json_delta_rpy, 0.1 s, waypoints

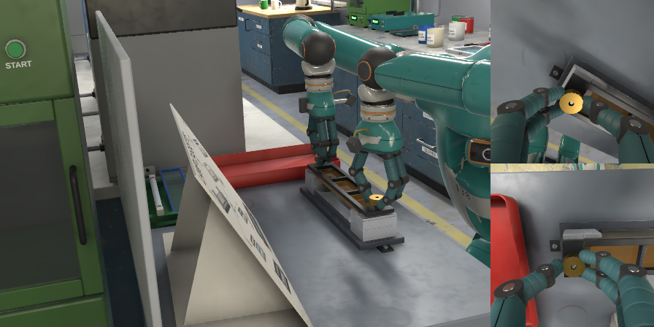R 336 -276 910, 0 1 -100, 30 95 1, 18, tips 0 -18 145, 12 16 146, -12 17 146. L 426 -19 910, 1 0 -100, 14 -99 0, 18, tips 0 18 145, 12 -17 146, -12 -16 146. Base. Camera 1182 712 1334, -52 -79 -32, -83 56 -6

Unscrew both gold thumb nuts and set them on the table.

{"right": {"position": {"x": 1.5, "y": 0.4, "z": 0.8}, "rotation": {"roll": -0.3, "pitch": -0.6, "yaw": 30.5}, "grip": 0.02, "thumb": {"thumb_x": 0.0, "thumb_y": 13.8, "thumb_z": -5.8}, "index": {"index_x": 0.0, "index_y": -7.9, "index_z": -2.5}, "middle": {"middle_x": 0.0, "middle_y": -10.7, "middle_z": -3.8}}, "left": {"position": {"x": 0.4, "y": 1.0, "z": -0.1}, "rotation": {"roll": 0.0, "pitch": 0.0, "yaw": 30.0}, "grip": 0.02, "thumb": {"thumb_x": 0.0, "thumb_y": -13.7, "thumb_z": -5.5}, "index": {"index_x": 0.0, "index_y": 10.9, "index_z": -3.8}, "middle": {"middle_x": 0.0, "middle_y": 10.0, "middle_z": -3.8}}, "base": {"forward": -0.1, "left": 0.0, "turn_left": 0.0}}
